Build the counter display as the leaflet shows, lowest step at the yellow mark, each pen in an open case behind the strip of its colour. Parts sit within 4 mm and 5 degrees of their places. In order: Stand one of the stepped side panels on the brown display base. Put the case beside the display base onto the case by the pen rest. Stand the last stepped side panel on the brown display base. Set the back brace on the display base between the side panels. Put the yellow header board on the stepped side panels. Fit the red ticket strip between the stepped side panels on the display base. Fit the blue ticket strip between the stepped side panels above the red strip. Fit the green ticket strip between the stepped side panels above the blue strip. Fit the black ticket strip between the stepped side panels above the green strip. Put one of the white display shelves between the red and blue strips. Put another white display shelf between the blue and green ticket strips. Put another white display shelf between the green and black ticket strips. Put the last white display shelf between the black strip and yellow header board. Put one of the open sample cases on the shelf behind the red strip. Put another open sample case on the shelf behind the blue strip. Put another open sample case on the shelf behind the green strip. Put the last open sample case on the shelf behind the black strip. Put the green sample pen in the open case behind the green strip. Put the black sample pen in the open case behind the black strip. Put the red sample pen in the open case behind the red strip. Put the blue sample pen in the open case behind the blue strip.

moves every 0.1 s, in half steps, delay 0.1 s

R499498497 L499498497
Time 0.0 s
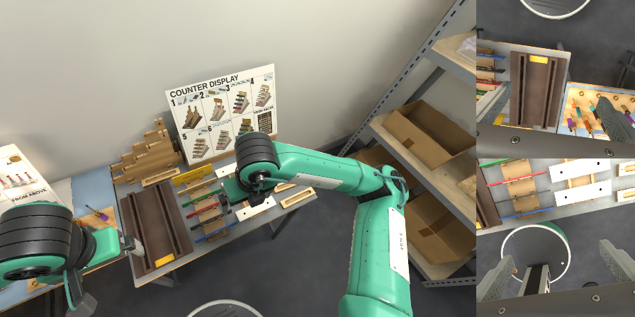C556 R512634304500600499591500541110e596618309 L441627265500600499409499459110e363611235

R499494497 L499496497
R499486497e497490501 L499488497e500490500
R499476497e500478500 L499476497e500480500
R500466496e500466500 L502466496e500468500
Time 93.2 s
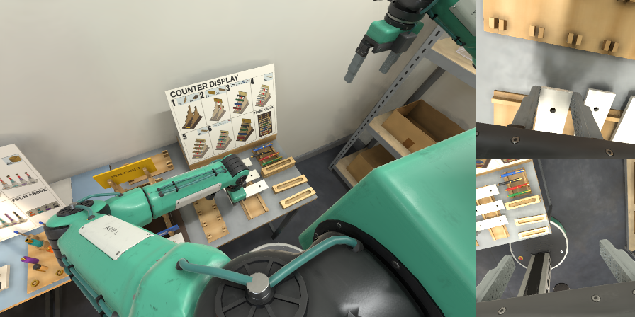C556 R588583374500600499592500539110e672567377 L505687329501600500455501590039e433605275

L456412472
L442422464501500503500
L428438460502500505500
L421452456504500506500
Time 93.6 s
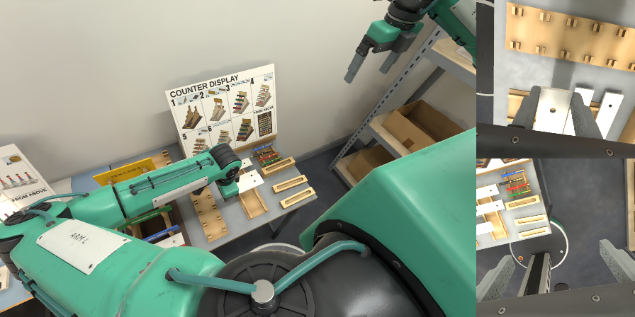C556 R589583374500600499592500539110e672567377 L496669324499600500456499590039e424593268

L417464452502500505500
L413472450502500505500
L411478449504500506500
L409480448504500506500
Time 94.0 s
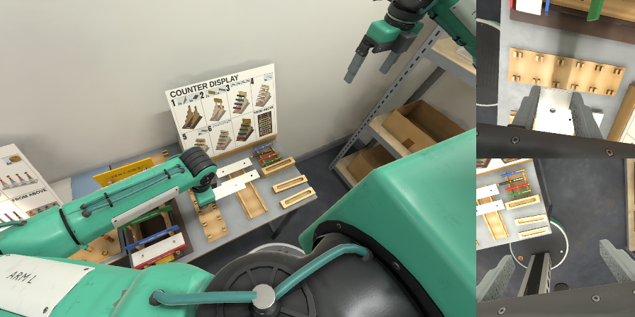C556 R588583374500600499592500539110e672567377 L478661314495600503456496590039e416582250

L411482449502500505500
L410482451502500505500
L410482451503500508500
L411482449503500508500
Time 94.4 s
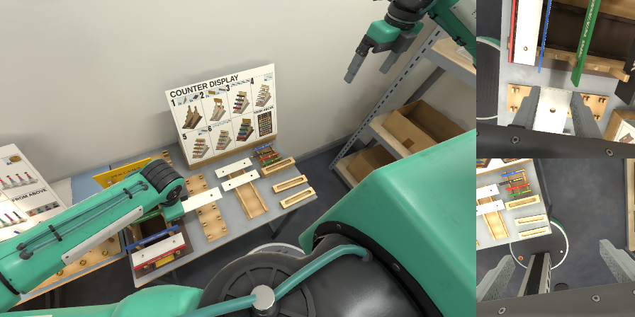C556 R588583374500600499592500539110e672567377 L459657304492600505456492589039e413571230

L412486448502500505500
L410494447502500505500
L413512450504500506500
L424528456504500506500
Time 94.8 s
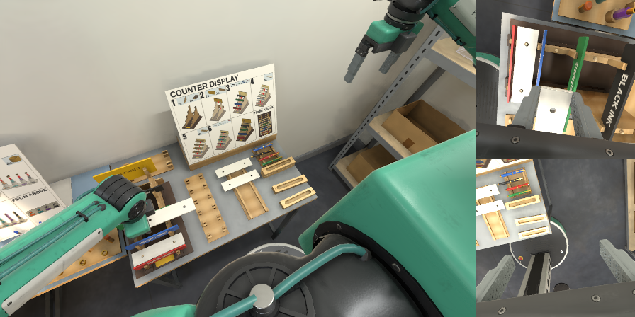C556 R588583374500600499592500539110e672567377 L439655293487599506457489589039e415560212

L446544469
L471552481501500503500
L488536492
hold
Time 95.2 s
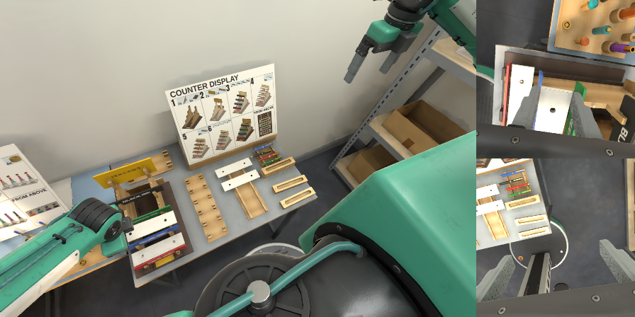C556 R588583374500600499592500539110e672567377 L427664287484598508457486589039e416557207

hold
hold
hold
hold
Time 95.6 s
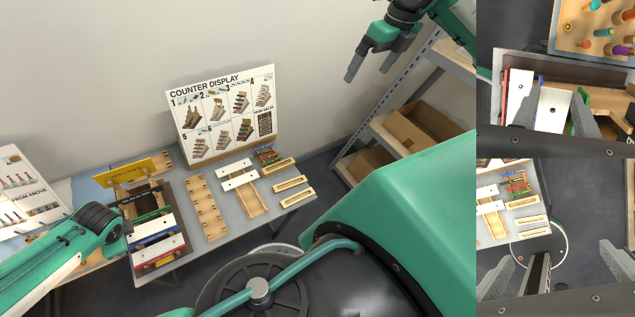C556 R588583374500600499592500539110e672567377 L426665286484598508457486589039e416558208

hold
L504498500
hold
hold
hold
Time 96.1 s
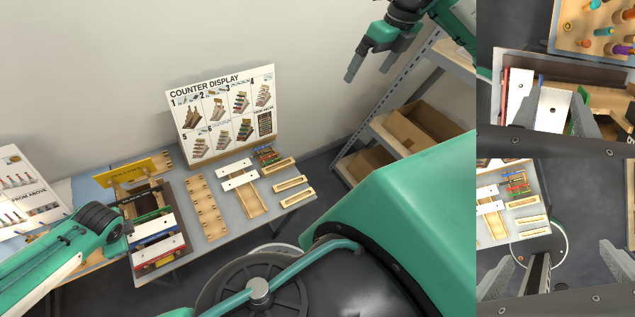C556 R588583374500600499592500539110e672567377 L427665286484598508457486589039e416558208

L498500504501500498500
L496502507503500499500
L499508506
L502514501
L500516500
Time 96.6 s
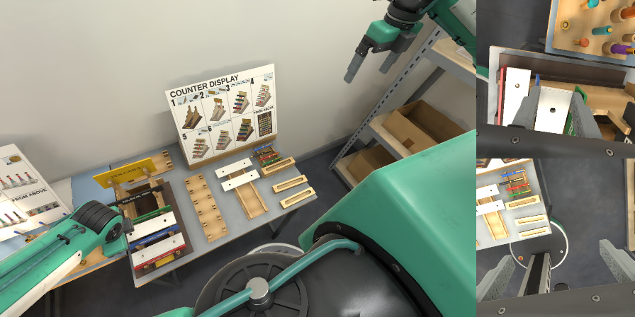C556 R588583374500600499592500539110e672567377 L426666288485598509457485589039e416558209

L502514501
L502510501
L501508498
hold
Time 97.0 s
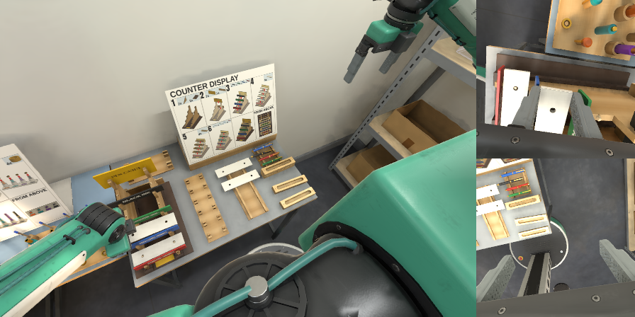C556 R588583374500600499592500539110e672567377 L426670288485598509457485589039e415560210

hold
hold
L503498499500500500514
hold
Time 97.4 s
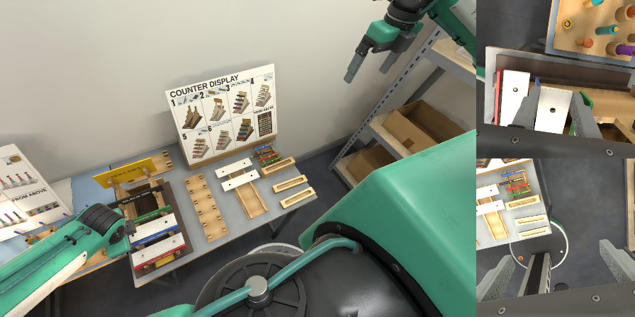C556 R588583374500600499592500539110e672567377 L426670288484598509457485589039e415560210

L499492502500500500490
L501482498
L504460497
L505436498
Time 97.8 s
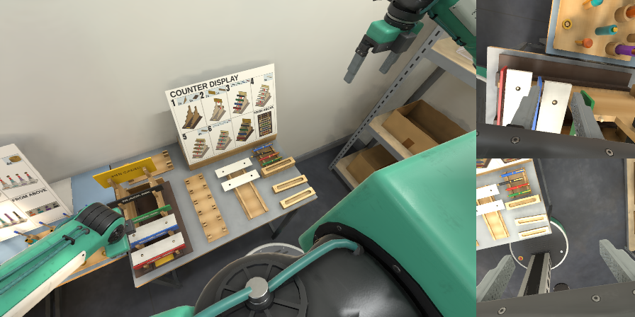C556 R588583374500600499592500539110e672567377 L426669288485598509457485589041e416560210

L518430509
L537442525499500497500
L558468545498500495500
L575494560498502495500e481540569
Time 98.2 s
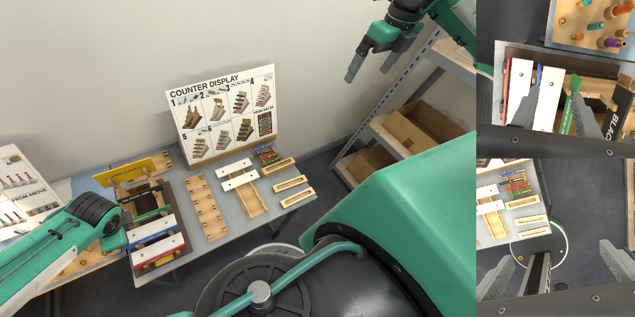C556 R588583374500600500592500539110e672567377 L430656290485599509457486589041e416556207

L584514569496500494500e481554593
L584524569496500496500e484558604
L585534562496500496511e491560603
L585534562498500495500e500560603
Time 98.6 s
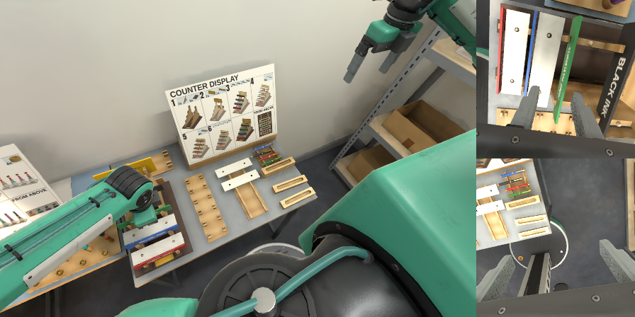C556 R588583374500600499592500539110e672567377 L446658304489599506457490590041e413566224

L583534561498500495500e508560600
L583536563498500495500e515558601
L583536563498500495500
L584536564496500494500
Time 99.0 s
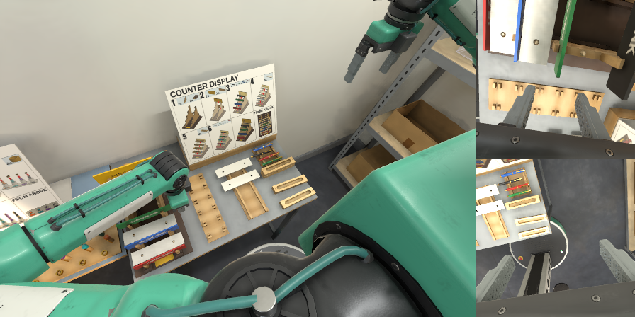C556 R588583374500600499592500539110e672567377 L464666317493600504456493590052e414579245

L583536563496500494500
L583536563498500495500
L581540562498500495500
L580544560498500495500
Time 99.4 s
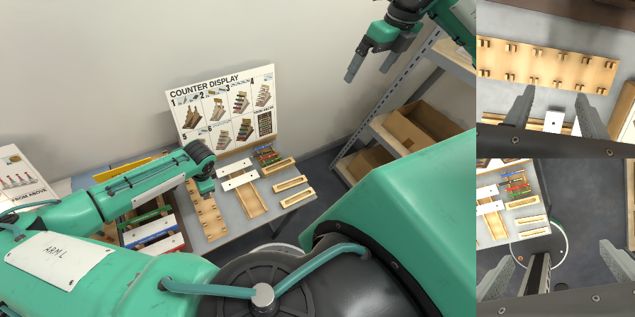C556 R588583374500600499592500539110e672567377 L481674331497600501456498590052e422591266

L570548553498500495500e553540573
L555554543
L534544526
L516522508501500498500
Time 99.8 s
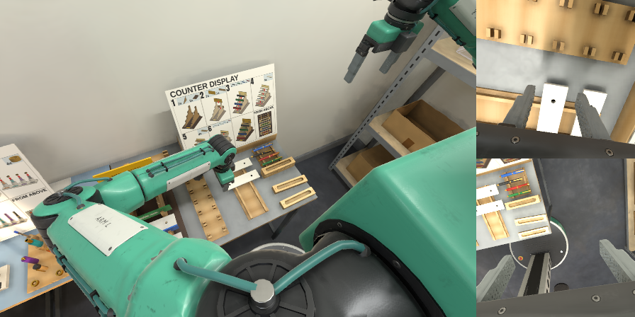C556 R589583374500600499592500539110e672567377 L496685343500600499456501590052e433600281

hold
hold
hold
L500498500
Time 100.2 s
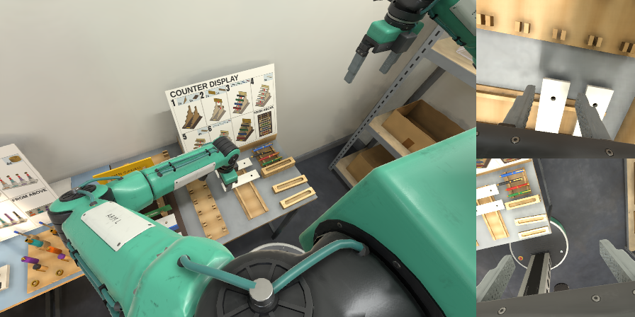C556 R588583374500600499592500539110e672567377 L498688344501600499456501590052e435602282

hold
L498498499
hold
hold
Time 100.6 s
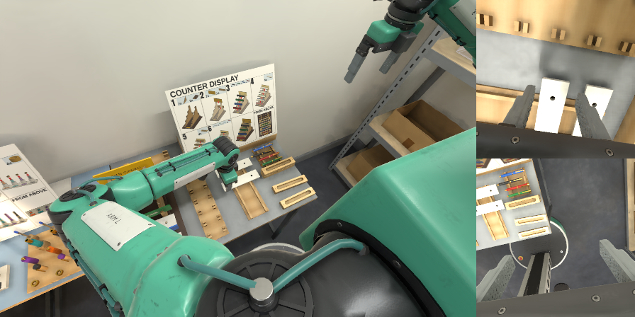C556 R589583374500600499592500539110e672567377 L498688344501600500456501590052e435602282

hold
L501524498
L502546496
L501538494
L500516496
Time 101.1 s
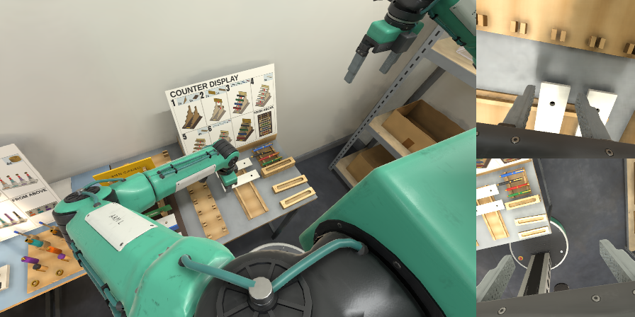C556 R589583374500600499592500539110e672567377 L498693344501600499456501590052e436604282

hold
hold
L501498498500500500484
hold
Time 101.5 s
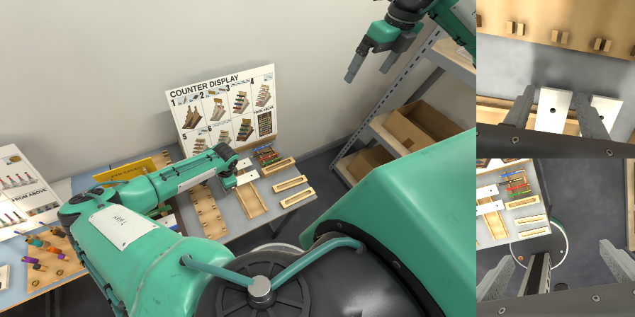C556 R588583374500600499592500539110e672567377 L498695344501600500456501590052e437605282

hold
hold
L499492497
L499458497
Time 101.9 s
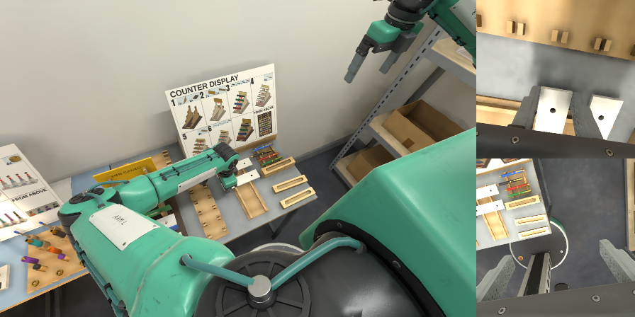C556 R588583374500600499592500539110e672567377 L498695344501600499456501590039e437605282

L497420496
L492396494
L483392489499500502500e464448496
L473392482e461442488
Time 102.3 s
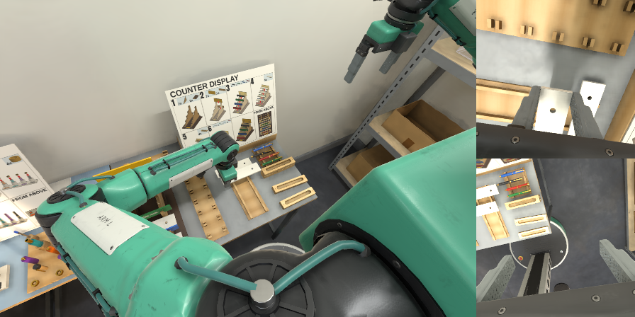C556 R588583374500600499592500539110e672567377 L497678343501600500456501590039e432600281

L462396477501500503500e461444476
L449406468e458444459
L435420459500500504500
L421438452502500505500
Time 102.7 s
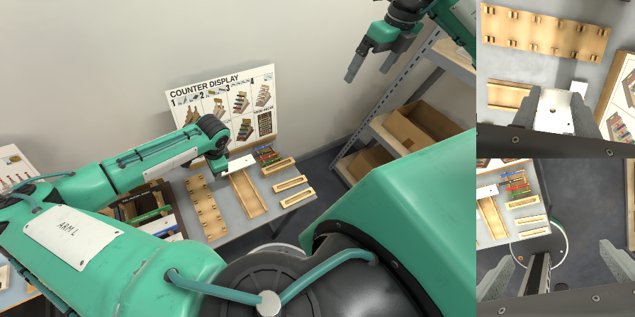C556 R589583374500600499592500539110e672567377 L487657338499600501456499590039e423588275

L410456447504500506500
L405474444504500506500
L403486443504500506500
L403490443502500505500
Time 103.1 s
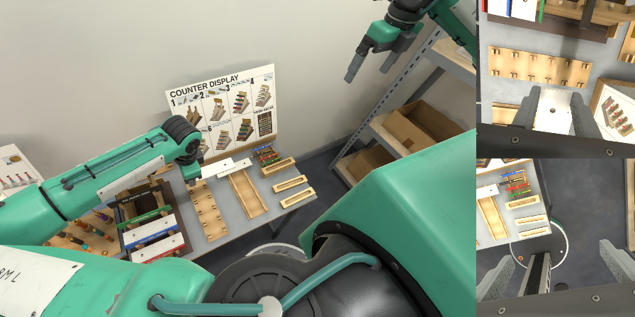C556 R588583374500600499592500539110e672567377 L468649327495600503456495590039e415577256

L402490445501500507500
L402490445503502508500
L403492443503502508500
L404490441504500506500
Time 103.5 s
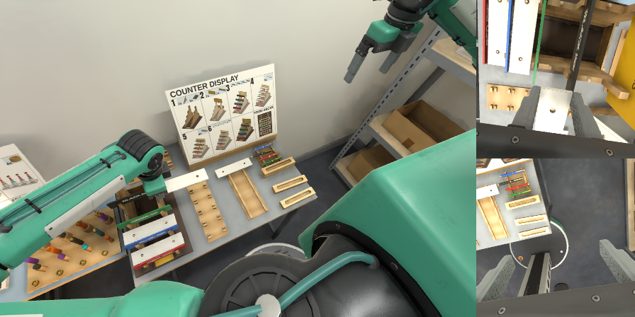C556 R588583374500600499592500539110e672567377 L447647316490599505457491590039e412569235

L404492441504500506500
L408500443504500506500
L416512449504500506500
L440534464502500505500
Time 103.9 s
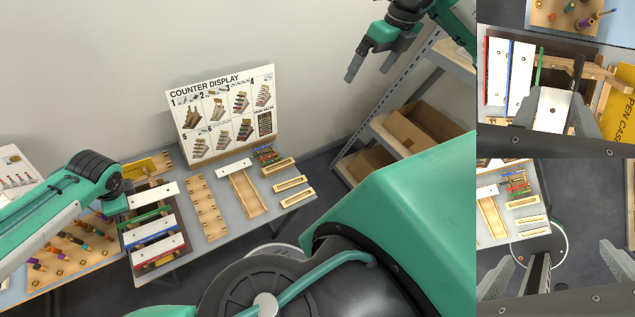C556 R588583374500600499592500539110e672567377 L427647304486599507458487590039e414561216

L464548478
L487536491
hold
L503498499
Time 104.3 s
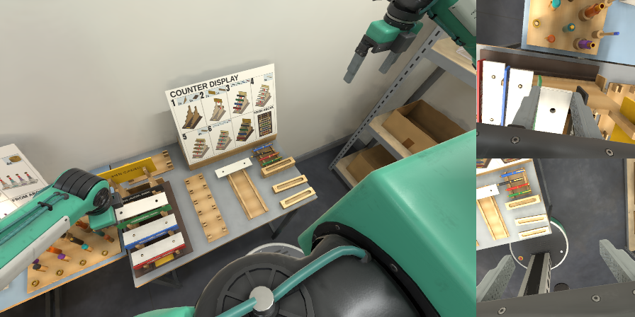C556 R588583374500600499592500539110e672567377 L420655300484598508458486590039e415560213

hold
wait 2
L503498499
hold
hold
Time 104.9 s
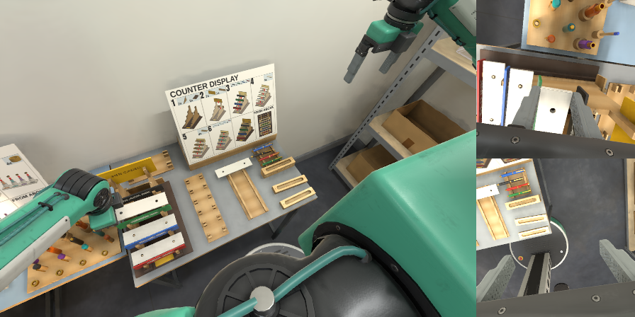C556 R588583374500600499592500539110e672567377 L420655300484598508458486590039e415560213

hold
L501500503504502500500
L502504505507502499500
L501510503
L500514500502500501500
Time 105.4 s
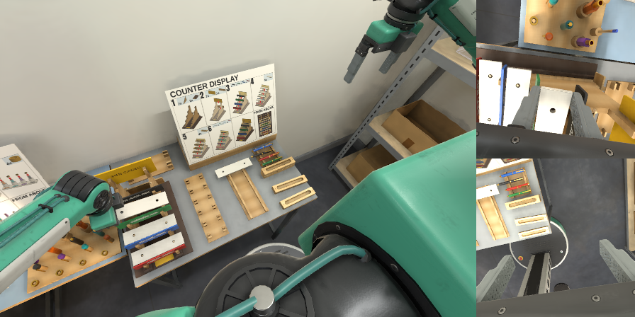C556 R588583374500600499592500539110e672567377 L420656301485598511459484590039e415560212

L502516501
L502514501
L502510501
L501508498
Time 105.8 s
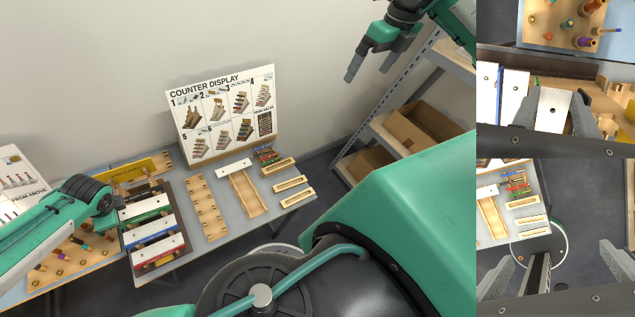C556 R588583374500600499592500539110e672567377 L419660301484598511459483590039e414561214

hold
hold
hold
L503498499500500500514
hold
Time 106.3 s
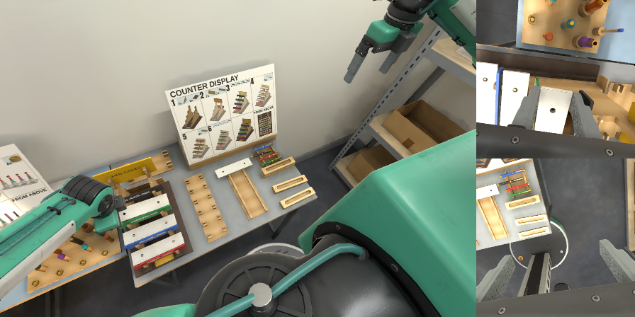C556 R588583374500600499592500539110e672567377 L419661301484598511459483590039e414561214

L504492497
L501482498500500500488
L503460499
L505436498
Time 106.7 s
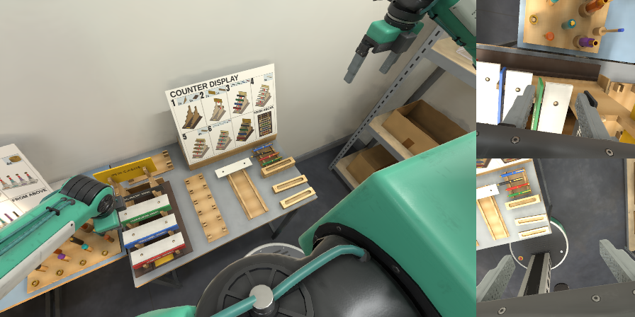C556 R588583374500600499592500539110e672567377 L420659301484598511459483590043e414561213

L518426509
L539432526499500497500
L559448547497500496500e487512545
L574468561496500496500e483524574
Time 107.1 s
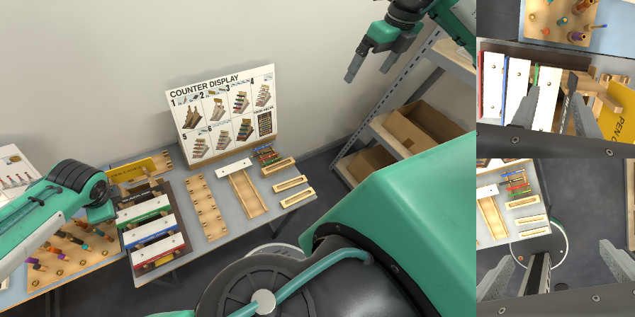C556 R588583374500600499592500539110e672567377 L423645303485598511459484590041e415558212

L582484569496500496500e483530592
L584498569496498494500
L585502567496498494511
L588506566496498494500
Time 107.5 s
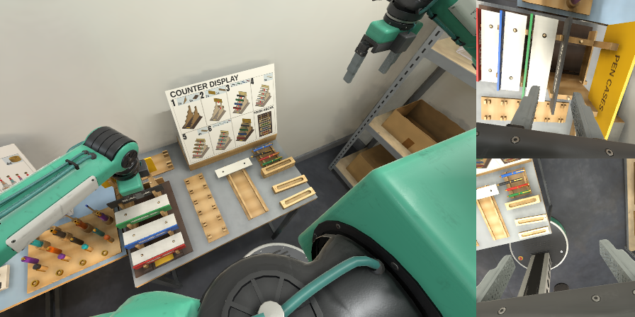C556 R588583374500600499592500539110e672567377 L439641317488599508458488590041e412564229

L587508568496500494500
L585508567496500494500
L585508567496500494500
L585508567496500494500e525528606
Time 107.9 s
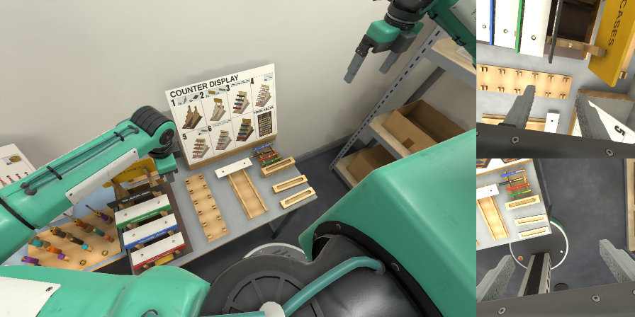C556 R588583374500600499592500539110e672567377 L458643332493600505457493590052e413572251

L583516566496500494500e532528603
L580526564498500495500e537532596
L574542557498500495500
L566558551498500495500
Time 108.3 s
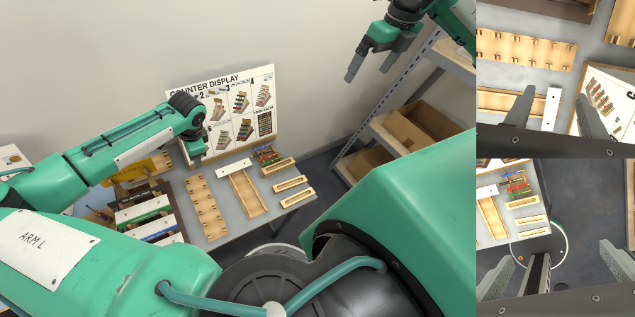C556 R588583374500600499592500539110e672567377 L475647346497600502457497590052e420579273

L555576543
L541588534499500497500
L531598522
L520602514501500498500
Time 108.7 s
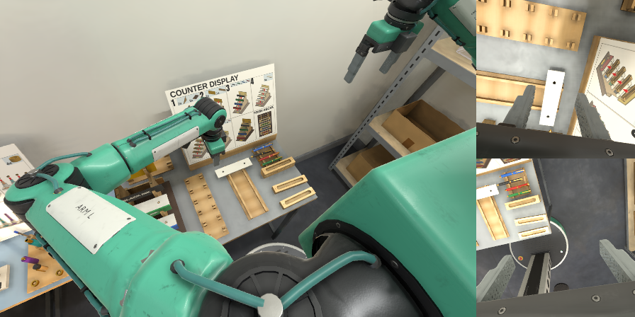C556 R588583374500600499592500539110e672567377 L487663356500600500456500590052e429589286

L512600508e533544514
L504590504e529536510
L500564500
L499530497
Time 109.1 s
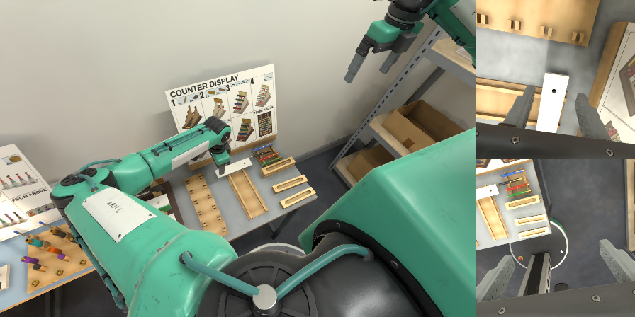C556 R588583374500600499592500539110e672567377 L491684359501600499456501590052e436599289

hold
hold
hold
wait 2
L497498496
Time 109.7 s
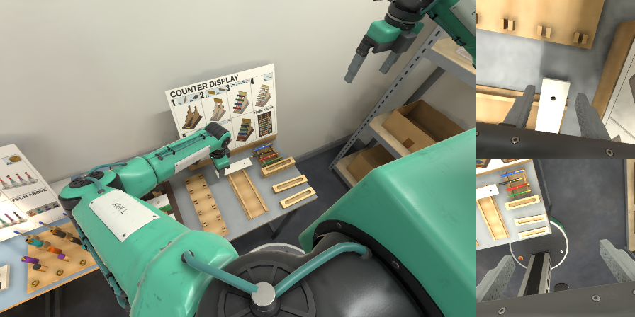C556 R589583374500600499592500539110e672567377 L491688359501600500456500590052e437601289

hold
hold
hold
L501524498
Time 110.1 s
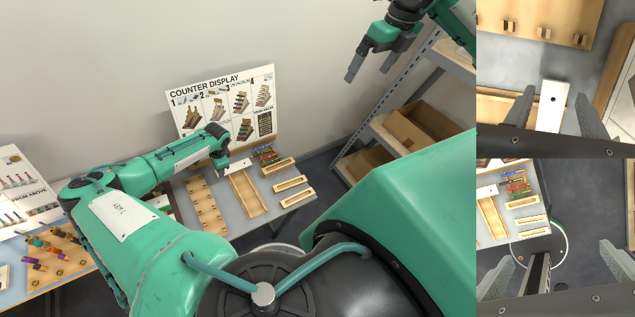C556 R588583374500600499592500539110e672567377 L490688359501600500456500590052e437601289

L503546499498498499500
L504538497
L501514498
L499502497
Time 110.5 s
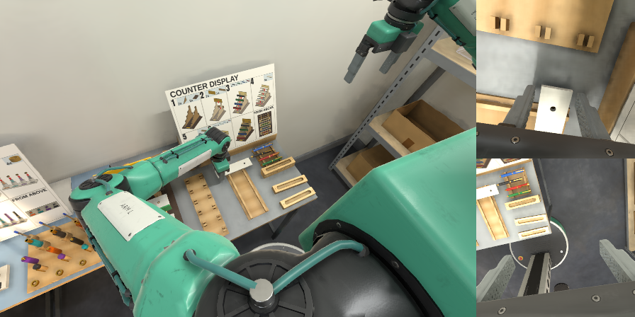C556 R588583374500600499592500539110e672567377 L491695359501600499455502590052e440604289

hold
L499498497500500500485
hold
hold
